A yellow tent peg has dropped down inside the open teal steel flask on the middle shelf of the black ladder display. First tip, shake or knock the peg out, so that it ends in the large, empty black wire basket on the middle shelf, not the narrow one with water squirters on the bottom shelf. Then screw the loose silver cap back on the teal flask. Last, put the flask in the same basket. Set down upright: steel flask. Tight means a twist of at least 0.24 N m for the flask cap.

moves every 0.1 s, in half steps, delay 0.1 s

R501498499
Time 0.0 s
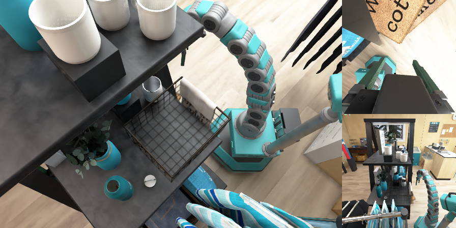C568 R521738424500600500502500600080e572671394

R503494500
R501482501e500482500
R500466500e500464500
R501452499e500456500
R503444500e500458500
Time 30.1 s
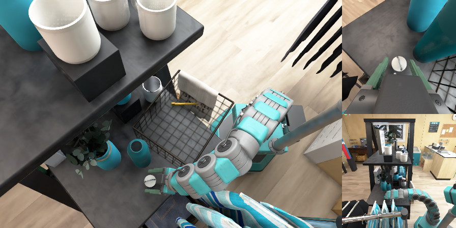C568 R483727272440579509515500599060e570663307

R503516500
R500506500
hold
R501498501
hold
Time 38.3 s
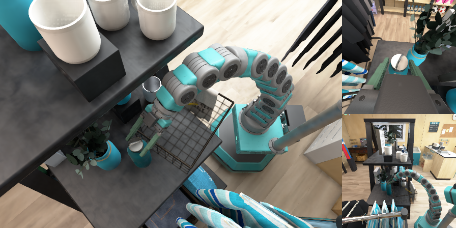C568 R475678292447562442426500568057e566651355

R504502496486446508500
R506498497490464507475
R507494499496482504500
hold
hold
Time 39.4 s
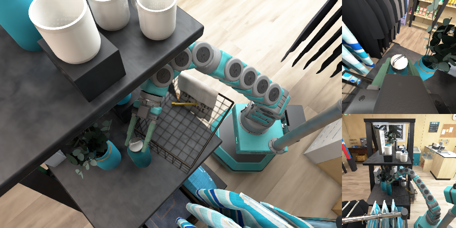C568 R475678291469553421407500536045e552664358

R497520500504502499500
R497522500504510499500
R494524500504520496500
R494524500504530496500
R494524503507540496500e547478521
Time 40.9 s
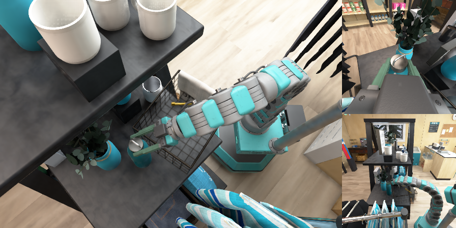C568 R474678293416553486483500599045e585647333

R496520507499554496500
R497520506500550497500
R497520503500538497500
R496520501499524499500
R496520501499512499500
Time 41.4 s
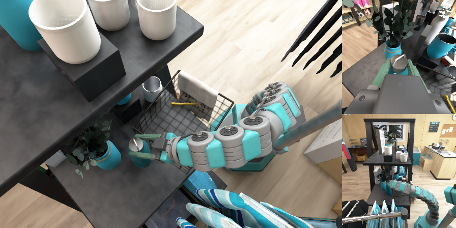C568 R474678294419554524528500596045e580655310

R496520501499506496500
R496520501
hold
R497520500497500497513
R500510500499500499500
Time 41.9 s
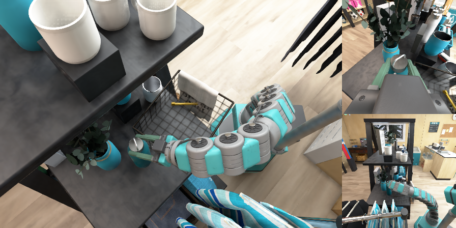C568 R474678294420553528533500594045e578657308

R504500501500500500500
R503498503500500500500
hold
R501498501500488500500
R500498500500474500500
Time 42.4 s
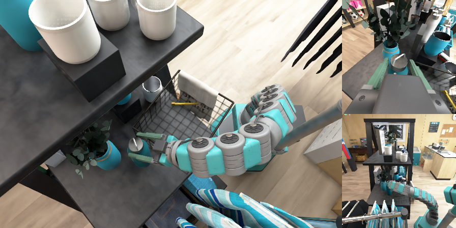C568 R474678294420553528533500594058e580656308

R503494500500454500500
R503496497500436500500
R504498496499428499500e513462626
R506498494499424499500e486476636
R506496494499422499500e460492641
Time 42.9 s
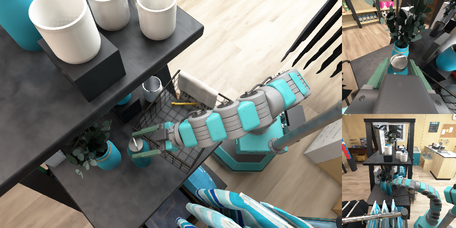C568 R474678293416553489487499599058e586647330

R506498494499422499500e435510636
R504496493499424501500e418526616
R504500496499428501500e411538583
R504502499499432499500
R506498500499442501500e417540518
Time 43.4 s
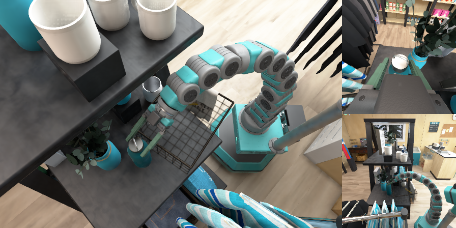C568 R475678292444554437426500567058e569651362

R506498500499456501500
R506494500499470501474
R504500499500486500500
hold
hold
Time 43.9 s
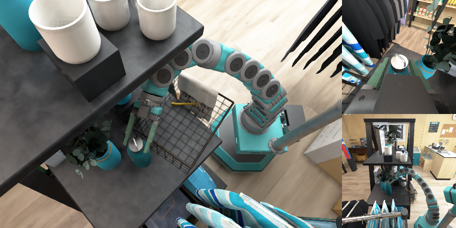C568 R476678291469553421407500536054e553659363

hold
hold
R501504501
R499514501504500499500
R497522500504504499500
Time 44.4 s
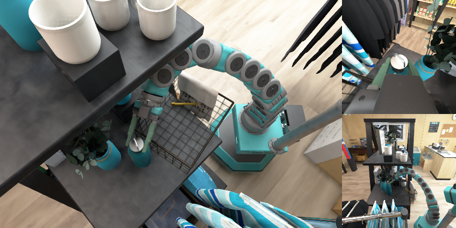C568 R476678291469553421407500536045e553659363

R497522500504510499500
R499522499506522497500
R496522499506536494500
R497520500506546494500
R497520500506550494500
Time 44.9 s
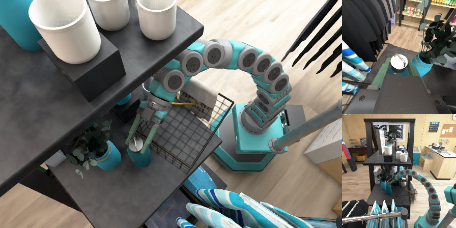C568 R475678292453552429417500555046e561655364

R497520500506552494500
R497520503504554493500
R497520503503556494500
R497520503503556494500
R496520504501554493500
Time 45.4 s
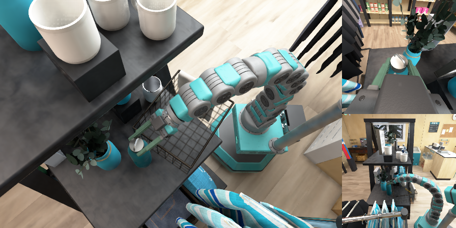C568 R475678292424552461454499589045e582646347

R497520506501554493500
R496520504501556493500
R494520506500556494500
R494520506499554496500
R494522506499550496500
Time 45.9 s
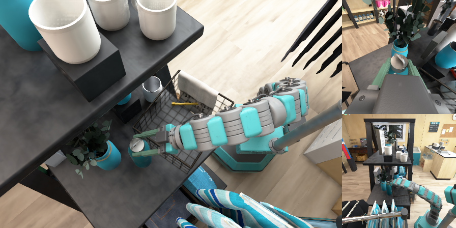C568 R475678293416554504504499600046e588653317

R496520504497542497500
R494520503497530500500
R494520503499518499500
R493520501497508497500
hold
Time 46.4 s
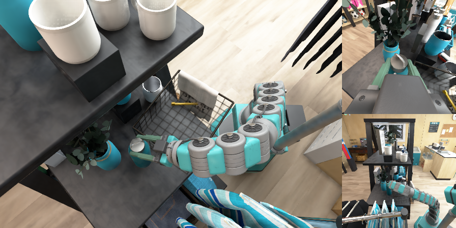C568 R475678294420554528532500595046e577662308

hold
hold
R499508501500502500512
R503500503
R501498504499500501500
R501498504499498501500
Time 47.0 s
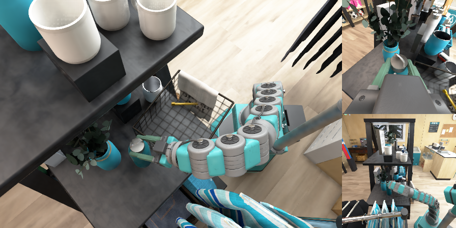C568 R475678294420553528533500594046e576663308

R503494503500488500500
R501494499500472500500
R503498500500460500500
R504498496500450500500e552464544
R503496497499444501500
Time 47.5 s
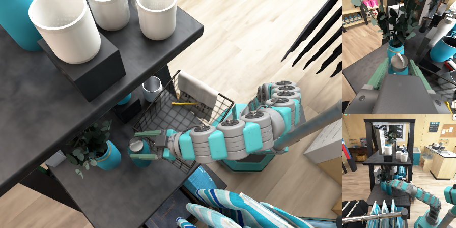C568 R474678294416553509510499599057e586657312

R504494496499436501500e514458591
R504500493500430500500e486462610
R503498494500426500500e458472622
R506502494499424499500e433486620
R506496494500424500500e414502612
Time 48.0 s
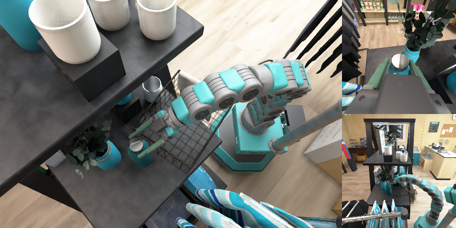C568 R475678292428554457449500586057e586647338

R506496494500424500500e391520600
R506498497499428501500e383536581
R503500503499444501500
R503500503500462500475
R504498501499480499500
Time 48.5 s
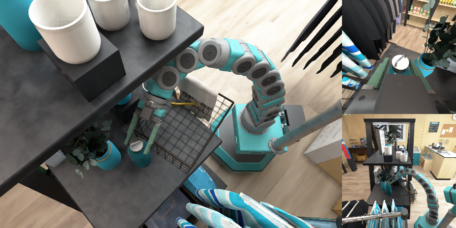C568 R476678291465553423409500541057e560652361

hold
hold
hold
hold
R501502501
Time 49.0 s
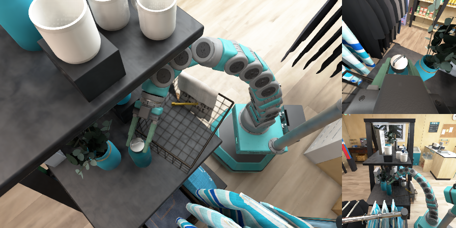C568 R476678291470553421407500536046e555655362

R499512501503500500500
R497522500504502499500
R497524500504510499500
R499522499506518497500
R500522497506530497500
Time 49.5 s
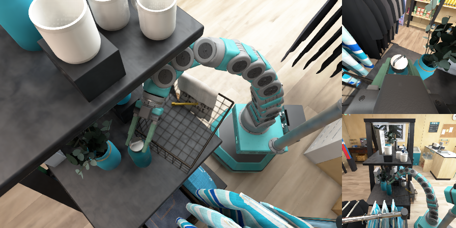C568 R476678291465552422409500541046e556654362

R497522497504542496500
R499522499506550494500
R499522501506554494500
R499522501504554493500
R499522501503554492500
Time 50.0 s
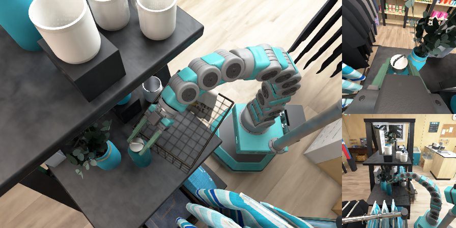C568 R475678292435552444434499575046e576648352

R497520503503556492500
R499520504501556493500
R496518504500556494500
R494518506500556494500
R493520507501554496500
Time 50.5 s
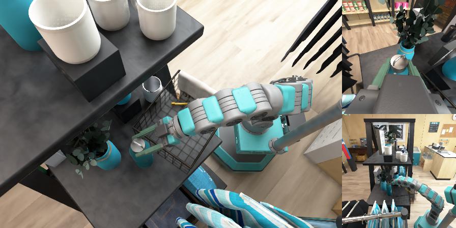C568 R475678292417554483480500598046e590652323

R493522510500552497500
R492522511500546497500
R492522508500538497500e448528484
R492522506499534499500e441526494
R492520506499526499500e436526501
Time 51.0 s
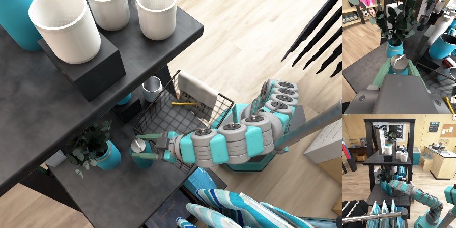C568 R476679293418554519522499598046e583662310

R492520506499518499500e448526504
Re469516500
Re487508496
R494520506499504496500e494504494
Re493506496
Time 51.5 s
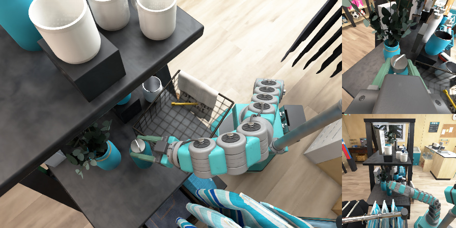C568 R475679294420553527532500595045e573665311

R493520504
hold
hold
R500508503500502500512
R506500503
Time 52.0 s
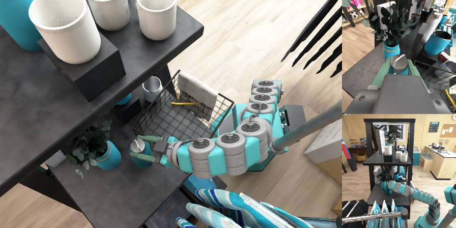C568 R475679294420553528533500594045e572666311

R506498503500500500500
R504496501
R506496500500492500500
R500498500500482500500
R503494500500474500500
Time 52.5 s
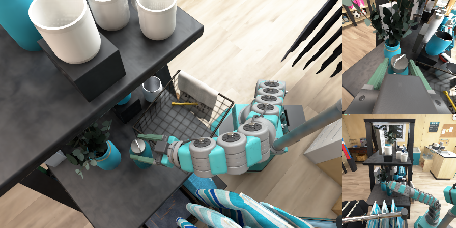C568 R475679293419553524529499596057e576664310

R504498499500466500500e561482501
R504498499499462501500
R503494503499460501500e538482521
R504496499499450501500
R503494500499440501500
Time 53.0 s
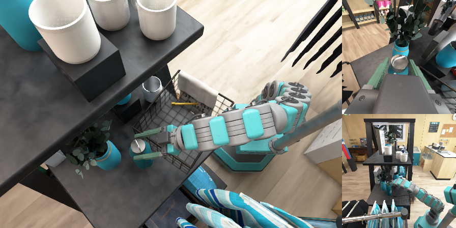C568 R476678293416553495494500600057e590658313

R504500496500436500500
R504504496503436500500
R504504496501442501500
R504500499500458500500
R501498501500476500500
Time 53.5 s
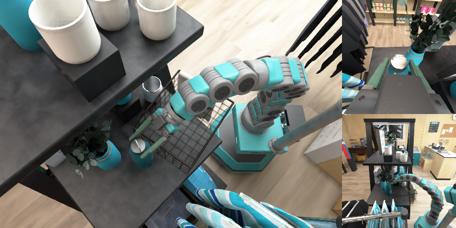C568 R476678291432553450441500581057e584647341

R501498501500488500500
R503500500500496500500
hold
hold
hold
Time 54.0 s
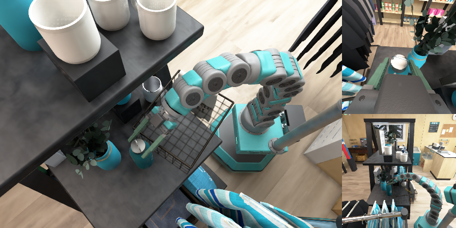C568 R476678291436553445434500576057e580647347

hold
R503500503
hold
hold
hold
R501498501500500500475
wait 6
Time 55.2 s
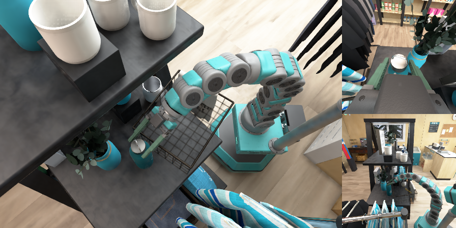C568 R476678291436553445435500576057e580647347

hold
hold
hold
R501500501
R501504501
R501510501501500499500
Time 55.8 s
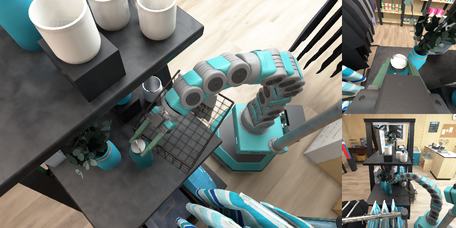C568 R476678291436553445435500576045e580647347

R500516500503500497500
R499520499
R497522500
R496522499504500496500
hold
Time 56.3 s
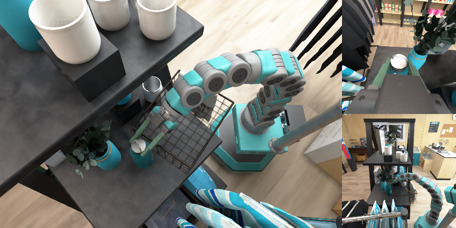C568 R477678291436553445435500576045e580647347

hold
hold
R497522500504506496500
R497522500504512496500
R496524499503522494500
R494524500503530494500
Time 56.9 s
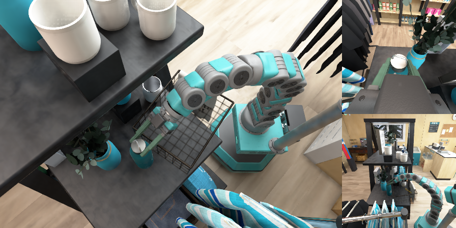C568 R477678291433553448438500578045e581647345

R493524499501534496500
R493522501501536496500
R492522503503536494500
R493522504503534494500
R493524504501526496500
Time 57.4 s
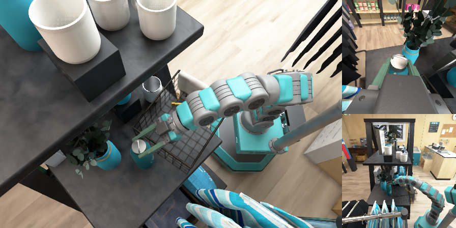C568 R477678291421553470464500593045e590650328

R492524506501518496500
hold
R492524506500506494500
hold
hold
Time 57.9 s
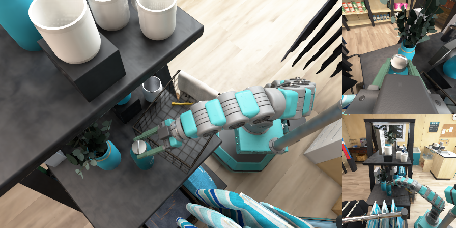C568 R477678291418553480476500597045e592653321

R497510503500502497500
R503498500501502499500
R501488499500502500500
R501478496
R501460493500498500500
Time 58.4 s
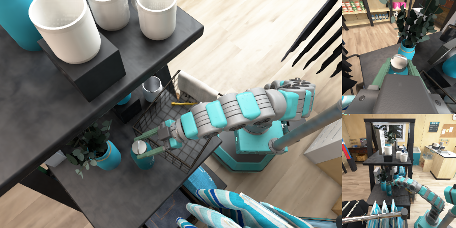C568 R477678291417553481478500598045e592653320

R503444489500494500500
R504422484499488504500
R511406483499482504500
R521398484497476503500
R524396487497472503500
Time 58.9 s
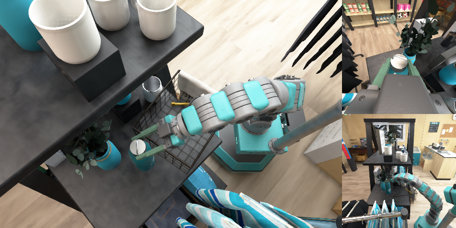C568 R478661287420554476471499596045e586648326

R527404499497474506500
R527418510497476506500
R535428521497480503500e473486547
R540444542499484501500e501480547
R545462554499488501500e537474542
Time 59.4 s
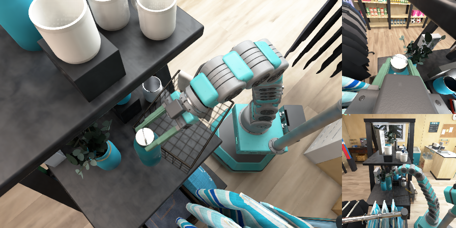C568 R486638288426553458451500587045e575643341

R542480559500494500500e561474533
R540498554e564478527
R533516555501498499500e569482524
R534540568e589484527
R535558575e591492525
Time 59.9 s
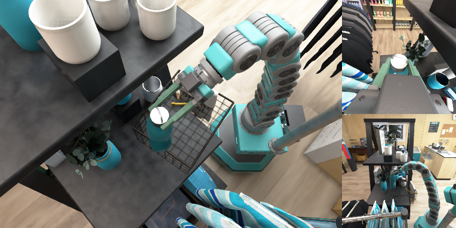C568 R495634299428552454446500584045e587637349

R527568550503500497500
R510576524
R500584517503498497500
R501586516
R500584514501500499500
